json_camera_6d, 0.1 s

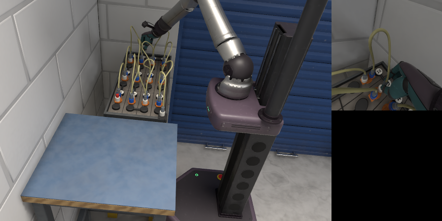R -134 -353 1602, -34 82 46, -46 -58 68, 2, tips 15 35 124, 16 59 125, 7 45 63, -10 43 56, -22 42 51. Base. Camera 792, 9 -79 -61
{"arm": {"position": [-0.134, -0.353, 1.602], "rotation": [-0.820, -0.018, -0.572, -0.459, -0.575, 0.677], "gripper": 0.002, "thumb": [0.015, 0.035, 0.124], "index": [0.016, 0.059, 0.125], "middle": [0.007, 0.045, 0.063], "ring": [-0.010, 0.043, 0.056], "little": [-0.022, 0.042, 0.051]}, "base": [0.000, 0.000, 0.000]}

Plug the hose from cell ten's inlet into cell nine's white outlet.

{"arm": {"position": [-0.135, -0.353, 1.603], "rotation": [-0.817, -0.018, -0.576, -0.457, -0.588, 0.667], "gripper": 0.000, "thumb": [0.017, 0.052, 0.118], "index": [0.018, 0.042, 0.118], "middle": [0.007, 0.045, 0.062], "ring": [-0.010, 0.042, 0.056], "little": [-0.021, 0.041, 0.052]}, "base": [0.000, 0.000, 0.000]}
